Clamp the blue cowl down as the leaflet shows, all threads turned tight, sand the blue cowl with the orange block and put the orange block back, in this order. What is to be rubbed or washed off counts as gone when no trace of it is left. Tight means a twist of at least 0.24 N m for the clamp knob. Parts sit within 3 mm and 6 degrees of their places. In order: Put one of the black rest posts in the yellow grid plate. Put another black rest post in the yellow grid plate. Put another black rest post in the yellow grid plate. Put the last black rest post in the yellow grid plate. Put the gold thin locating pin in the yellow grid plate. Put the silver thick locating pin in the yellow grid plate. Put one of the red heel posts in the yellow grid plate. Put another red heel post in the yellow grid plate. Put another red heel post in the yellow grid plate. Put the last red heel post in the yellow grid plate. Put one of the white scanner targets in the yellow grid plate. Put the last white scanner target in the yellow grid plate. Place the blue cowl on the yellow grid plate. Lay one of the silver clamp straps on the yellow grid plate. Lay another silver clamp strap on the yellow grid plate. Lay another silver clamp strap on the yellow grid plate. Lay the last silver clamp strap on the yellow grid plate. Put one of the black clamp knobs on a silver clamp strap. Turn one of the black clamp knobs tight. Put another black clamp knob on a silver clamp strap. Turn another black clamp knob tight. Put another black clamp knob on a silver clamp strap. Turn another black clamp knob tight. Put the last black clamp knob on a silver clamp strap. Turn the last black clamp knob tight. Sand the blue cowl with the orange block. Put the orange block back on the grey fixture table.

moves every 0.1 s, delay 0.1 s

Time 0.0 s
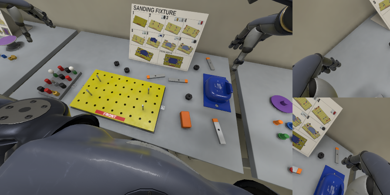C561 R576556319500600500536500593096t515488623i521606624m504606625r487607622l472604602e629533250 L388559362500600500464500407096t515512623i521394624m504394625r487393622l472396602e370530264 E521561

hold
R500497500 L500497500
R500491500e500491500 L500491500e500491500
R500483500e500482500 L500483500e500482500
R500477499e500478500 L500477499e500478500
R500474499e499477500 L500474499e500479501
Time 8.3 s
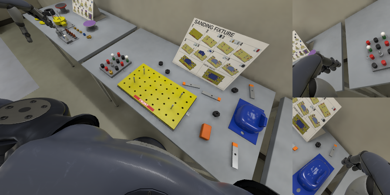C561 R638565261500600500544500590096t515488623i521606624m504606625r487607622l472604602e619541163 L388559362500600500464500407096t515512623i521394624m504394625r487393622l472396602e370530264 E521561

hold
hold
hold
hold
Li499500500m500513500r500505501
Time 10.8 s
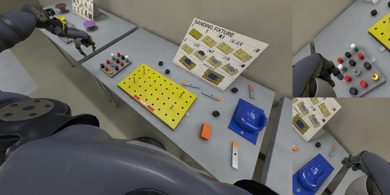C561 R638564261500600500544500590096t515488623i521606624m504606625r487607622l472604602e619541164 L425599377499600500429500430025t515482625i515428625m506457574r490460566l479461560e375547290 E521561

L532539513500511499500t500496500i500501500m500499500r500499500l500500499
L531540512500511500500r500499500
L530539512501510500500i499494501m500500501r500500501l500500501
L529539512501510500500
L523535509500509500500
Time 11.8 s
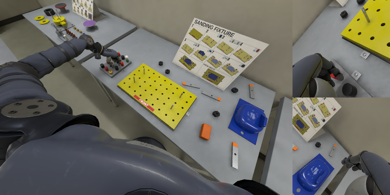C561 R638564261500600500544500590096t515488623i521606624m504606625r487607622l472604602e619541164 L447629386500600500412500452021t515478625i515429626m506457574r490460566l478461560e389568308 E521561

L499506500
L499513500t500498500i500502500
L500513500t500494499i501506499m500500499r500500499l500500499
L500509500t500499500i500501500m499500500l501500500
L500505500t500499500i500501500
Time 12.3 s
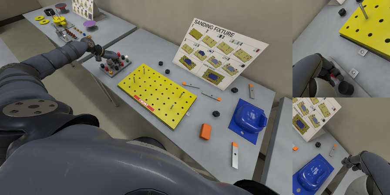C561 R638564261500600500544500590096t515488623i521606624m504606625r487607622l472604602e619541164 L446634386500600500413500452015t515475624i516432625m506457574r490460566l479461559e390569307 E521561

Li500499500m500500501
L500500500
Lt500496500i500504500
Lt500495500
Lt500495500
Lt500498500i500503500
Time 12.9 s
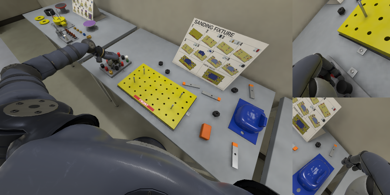C561 R638564261500600500544500590096t515488623i521606624m504606625r487607622l472604602e619541164 L446634386500600500413500452012t515472625i515434626m506457575r490460566l479461560e390570308 E521561

Lt500495498i500506498m500500499l500500499
Lt500489497i501512497m500500497r500500497l500500498
L500498500t501484495i502516495l500500497
L501489499m500500497r500500497e497492500
L503478497500501500500t501484496m500500497r500500497l501500497
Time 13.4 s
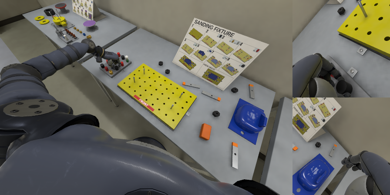C561 R638564261500600500544500590096t515488623i521606624m504606625r487607622l472604602e619541164 L446634386500600500413500452010t515471624i515436625m506457572r490460563l479461557e389568308 E521561

L513474488500502500500m500500497r500500497
L524476479500503500500m500500497r500500497l501499498
L531479473500503500500m500500497r500500497l500500498
L534482470500503500500
L535484469499504500500m500500497r500499497l500500498
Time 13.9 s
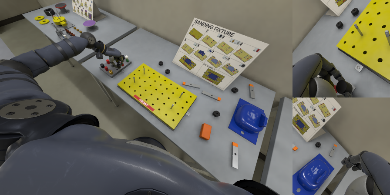C561 R638564261500600500544500590096t515488623i521606624m504606625r487607622l472604602e619541164 L458621376500600501410500455010t515471624i515436625m507456567r490460559l479460554e386563306 E521561

L535485469499504499500
L536487468500504499500m500500497
L536489467500504500500m500499498r499499499l500499499
L536491467499503500500
L536495468499503500500e511505511
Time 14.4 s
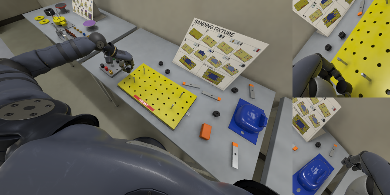C561 R638564261500600500544500590096t515488623i521606624m504606625r487607622l472604602e619541164 L479613356500600500407500462010t515471624i515436625m507456563r490459557l479459552e388564308 E521561

L533506472500504500500m500499499r500498499l500499499
L527517476500504499500
L516524485
L506525494500501500500
L501523499500501500500
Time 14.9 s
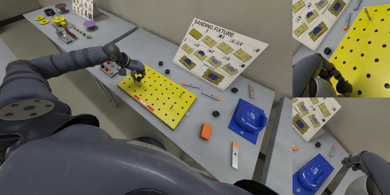C561 R638564261500600500544500590096t515488623i521606624m504606625r487607622l472604602e619541164 L491621346500600500406500467011t515471624i515436625m507455563r490457556l478458551e393570311 E521561

L500520500
L500512500
hold
hold
hold
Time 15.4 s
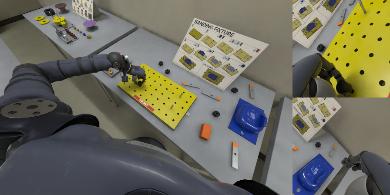C561 R638564261500600500544500590096t515488623i521606624m504606625r487607622l472604602e619541164 L491628346500600500405500468011t515471624i515436625m507455563r490457556l478458551e394573311 E521561

L499500500
L499502500
L499504500
L499505500
L500505500
L500505500
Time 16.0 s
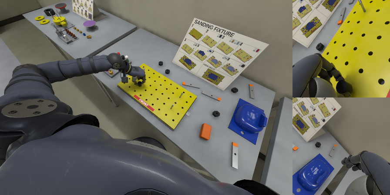C561 R638564261500600500544500590096t515488623i521606624m504606625r487607622l472604602e619541164 L491630346500600500405500468011t515471624i515436625m507455563r490457556l478458551e394573311 E521561

L500504500
hold
hold
hold
L500503500
L500506500t500489497i502511497
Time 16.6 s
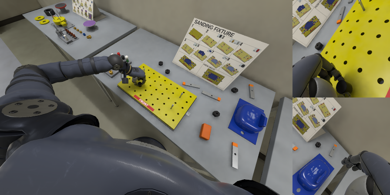C561 R638564261500600500544500590096t515488623i521606624m504606625r487607622l472604602e619541164 L491632346500600500405500468011t515471624i515436625m507455563r490457556l478458551e394574311 E521561

Lt500496499i501504499
L500501500t500501500i500499500
Lt500502500i500498500
Lt500503500i500497500
Lt500504500i500496500
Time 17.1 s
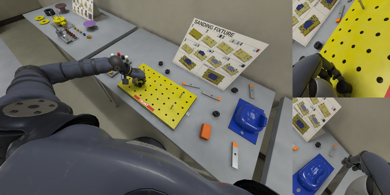C561 R638564261500600500544500590096t515488623i521606624m504606625r487607622l472604602e619541164 L491633346500600500405500468015t515473624i515433625m507455563r490457556l478458551e394574311 E521561

Lt500505500i500496500m500501505r500502504l500501504
Lm500502507r500501504l500501503
Lt500502500m500501508r500502507l501502506
Lm500500506r500500504l500500503
Lm499500505r500500504l500500503
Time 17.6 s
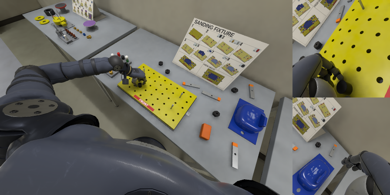C561 R638564261500600500544500590096t515488623i521606624m504606625r487607622l472604602e619541164 L491633346500600500405500468020t515478624i515429625m507456572r490459563l478460556e394574310 E521561

Lm499500502r500500502l500500502
L500499500m500500502r500500502
Lm500500501
L500497500r500501501l501500501
L500488500r500501501
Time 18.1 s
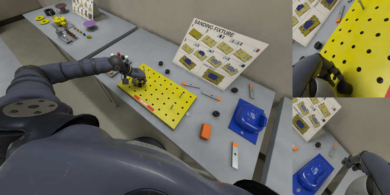C561 R638564261500600500544500590096t515488623i521606624m504606625r487607622l472604602e619541164 L491632346500600500405500468020t515478624i515429625m506457574r490459565l478460558e394574311 E521561

L499478501
L495472506r500500501l500501501
L490472512
L481480524
L473489535
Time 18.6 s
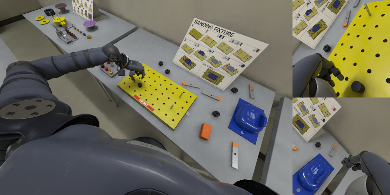C561 R638564261500600500544500590096t515488623i521606624m504606625r487607622l472604602e619541164 L486619352500600500405500468020t515478624i515429625m506457574r490460566l479461560e392568311 E521561

L470497539
L469501540
L469503540
L470504540e504498505
L470505540
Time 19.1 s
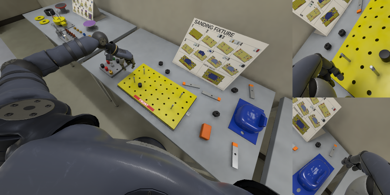C561 R638564261500600500544500590096t515488623i521606624m504606625r487607622l472604602e619541164 L470620374501600500405500468020t515478624i515429625m506457574r490460566l479461560e392567311 E521561

L469506539
L470508539
L470508539
L471510538
L472511537
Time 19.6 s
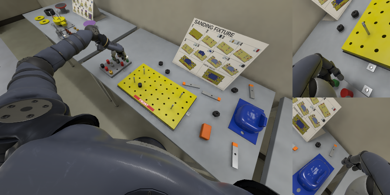C561 R638564261500600500544500590096t515488623i521606624m504606625r487607622l472604602e619541164 L451624397501600499405501468020t515478624i515429625m506457574r490460566l479461560e401570318 E521561

L478513528
L486513518
L493509509
hold
hold
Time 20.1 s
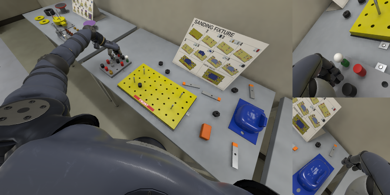C561 R638564261500600500544500590096t515488623i521606624m504606625r487607622l472604602e619541164 L446629404501600500405500468020t515478624i515429625m506457574r490460566l479461560e409572323 E521561

hold
L499507500
L499513500
L500513499t500495499i500505499r500500499l500500499
L500510499t500498500i499502500r499500500l501500500
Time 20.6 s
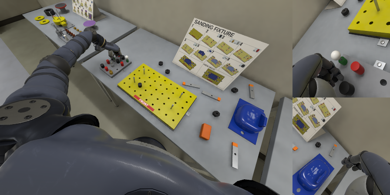C561 R638564261500600500544500590096t515488623i521606624m504606625r487607622l472604602e619541164 L446634404500600500405500468017t515476624i515431625m506457574r490460566l479461559e410574323 E521561

Lt500494499i500505499r500500499l500500499
L500501500t500501500i500499500r500500501l500500501
Lt501496499i501505499m500500499r500500499l500500499
Lt500499501i500501501m500500501r500500501l500500501
Lt500498501i499503501
Lt500498501i500503501m500500501
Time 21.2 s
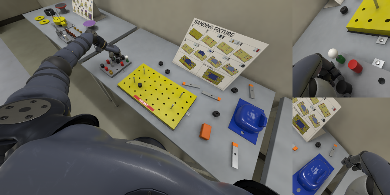C561 R638564261500600500544500590096t515488623i521606624m504606625r487607622l472604602e619541164 L446634404500600500405500468013t515473624i515433626m506457574r490460566l478461560e410574323 E521561

Lt500495500i500506500
Lt500498499i500503499
Lt501493498i501508497m500500499r500500499l501500499
Lt501487496i502514495m500500497r500500497l501500497
L500499500t501483495i502516495
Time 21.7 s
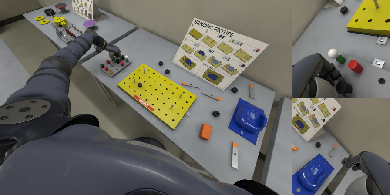C561 R638564261500600500544500590096t515488623i521606624m504606625r487607622l472604602e619541164 L446634404500600500405500468011t515472624i515436625m506457574r490460565l479461559e410574323 E521561

L500488500m500500497r500500497
L501477499m500500497r500500497l501499497
L510472493m500500497r500500497
L521471486m500500497r500500497e483488493
L531475480m500500497r500500497l500500498
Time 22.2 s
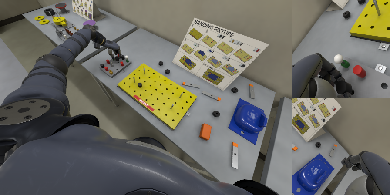C561 R638564261500600500544500590096t515488623i521606624m504606625r487607622l472604602e619541164 L451623401500600500405500468010t515471624i515436625m506456569r490460561l479460555e405570321 E521561

L538481476
L542486473m500500497r500499497l500500498
L543488472
L543490472m500500497l500499498
L543491473e503497503
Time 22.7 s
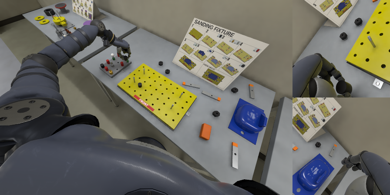C561 R638564261500600500544500590096t515488623i521606624m504606625r487607622l472604602e619541164 L473615387500600500405500468010t515471624i515436625m507456565r490459557l479460552e401569319 E521561

L543491473m500499498r499499499
L543493472
L544496472l500499499
L544500472r500499499
L541508474
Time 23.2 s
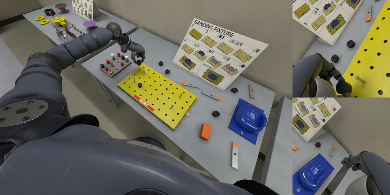C561 R638565261500600500544500590096t515488623i521606624m504606625r487607622l472604602e619541164 L495612373500600500405500468010t515471624i515436625m507455563r490458557l478459551e407570323 E521561

L535517478
L521524486
L508526494e505508500
L501526499
L499521501
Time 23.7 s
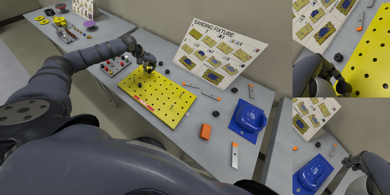C561 R638564261500600500544500590096t515488623i521606624m504606625r487607622l472604602e619541164 L508625365500600500405500468010t515471624i515436625m507455563r490458556l478458551e413576324 E521561

L500512500
L500504499
hold
hold
hold
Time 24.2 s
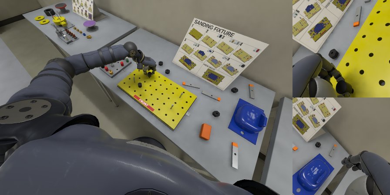C561 R638564261500600500544500590096t515488623i521606624m504606625r487607622l472604602e619541164 L507628364500600500405500468010t515471624i515436625m507455563r490458556l478458551e413577324 E521561

L500501501
L500502501
L500504500
L500505500
L500505500
L500504500
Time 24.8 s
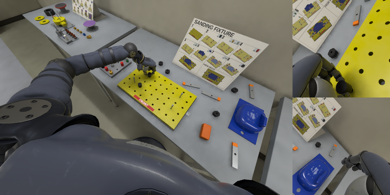C561 R638564261500600500544500590096t515488623i521606624m504606625r487607622l472604602e619541164 L507630365500600500405500468010t515471624i515436625m507455563r490458556l478458551e413578323 E521561

L500503499t503484496r500499500
hold
L500500500
hold
L500501500
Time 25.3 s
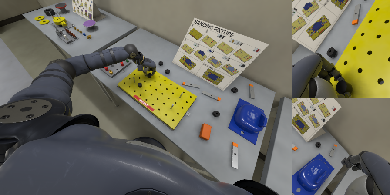C561 R638564261500600500544500590096t515488623i521606624m504606625r487607622l472604602e619541164 L507631365500600500405500468010t516471624i515436625m507455563r490457556l478458551e413578323 E521561

L500505500
L500507500t500491498i501509498
L500504500t500499500i500501500
Lt500501500i500499500
Lt500503500i500498500
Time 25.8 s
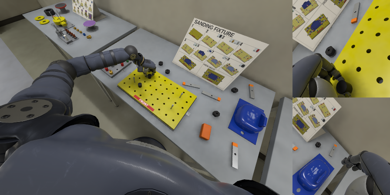C561 R638564261500600500544500590096t515488623i521606624m504606625r487607622l472604602e619541164 L507633365500600500405500468013t516473625i515434626m507455563r490457556l478458551e413579323 E521561

Lt500503500i500497500
Lt500505500i500495500m500500502r500501502l500501501
Lm500501506r500503503l500501503
Lt499503500m500502507r500503505l501502506
Lm500501507r500501506
Lm500500505r500500505l500501503
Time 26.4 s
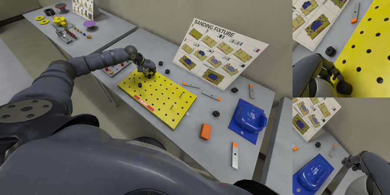C561 R638564261500600500544500590096t515488623i521606624m504606625r487607622l472604602e619541164 L507633365500600500405500468020t515478625i515429626m507457569r490460560l478460555e413579323 E521561

Lr500501503l500500502
Lm500500502r500500502l500500502
L500499500m500500502r500500502
Ll501500502
L500494500
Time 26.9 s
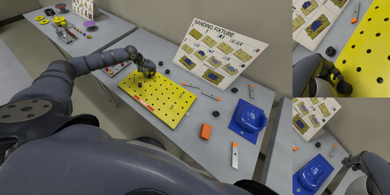C561 R638564261500600500544500590096t515488623i521606624m504606625r487607622l472604602e619541164 L507632365500600500405500468020t515478625i515429626m507457574r490460566l479461559e413579323 E521561

L499483500
L494475505500499500500
L484474515500498500500
L475478524500497500500
L468485531500497500500
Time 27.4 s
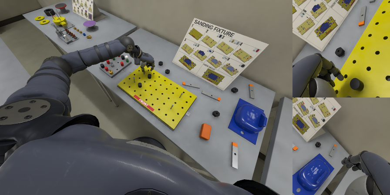C561 R638564261500600500544500590096t515488623i521606624m504606625r487607622l472604602e619541164 L499620372500600500407500464020t515478625i515429626m507457574r490460566l479461559e410574323 E521561

L463491535500497501500
L462494536500497500500
L463495535500497500500
L463496535500497500500e498493501
L463497535500497500500
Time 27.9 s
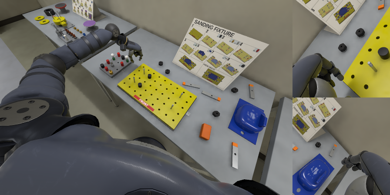C561 R638564261500600500544500590096t515488623i521606624m504606625r487607622l472604602e619541164 L481618390500600500408500460020t515478625i515429626m507457574r490460566l479461559e407570323 E521561

L463498535500496500500
L463501535500496501500
L463504536501497501500
L466509533501497500500
L471517527500497500500
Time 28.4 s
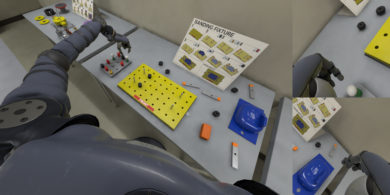C561 R638564261500600500544500590096t515488623i521606624m504606625r487607622l472604602e619541164 L461619410501600500411500454020t515478625i515429626m507457574r490460566l479461559e413569327 E521561

L479523519500497501500
L490524510
L497519503
hold
L500501500
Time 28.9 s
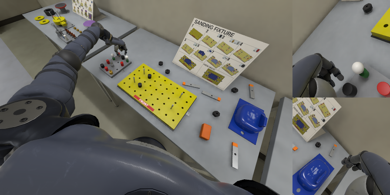C561 R638564261500600500544500590096t515488623i521606624m504606625r487607622l472604602e619541164 L455629415500600500412500452020t515478625i515429626m507457574r490460566l479461559e420572329 E521561

hold
hold
L500507500
L500513500t500498500i500502500
L501513499t501494499i501507499m500500499
L500510499t500499500i500502500m500499500
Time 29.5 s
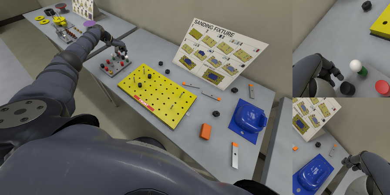C561 R638564261500600500544500590096t515488623i521606624m504606625r487607622l472604602e619541164 L455633415500600500413500452017t515476624i515431626m507457574r490460566l479461559e422574329 E521561

Lt500499500
L500501500
hold
Lt500495500i500506500
hold
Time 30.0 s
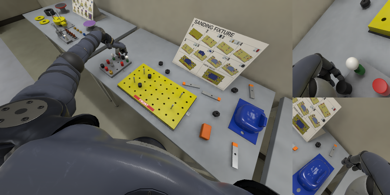C561 R638564261500600500544500590096t515488623i521606624m504606625r487607622l472604602e619541164 L455634415500600500413500452016t515475624i515432626m507456574r490460566l479461559e422574329 E521561

Lt500495500i500506500
Lt500498499i500504499
Lt500492498i501509497m500500498r500500499l500500499
Lt501486496i503515495m500500497r500500497l500500497
L500494500t501483495i502516495m500500497
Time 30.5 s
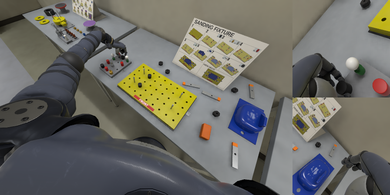C561 R638564261500600500544500590096t515488623i521606624m504606625r487607622l472604602e619541164 L455634415500600500413500452011t515472624i516437625m507456572r490460564l479461557e422574329 E521561

L500482500i502515495m500500497r500500497
L500473499m500500497r500500497l501499498e488487499
L501470498m500500497l501499498
L508470493m500500497r500500497l501499498
L520472483m500500497r500500497l500500498
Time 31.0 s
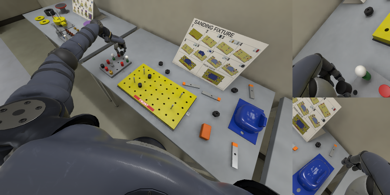C561 R638565261500600500544500590096t515488623i521606624m504606625r487607622l472604602e619541164 L457621413500600500413500451010t515471624i515436625m507456568r490460560l479460555e416569328 E521561

L529477473
L534485467m500500497r500499497l500500498
L537491466
L539494466m500500497l500499498e490496495
L539496465e493498496
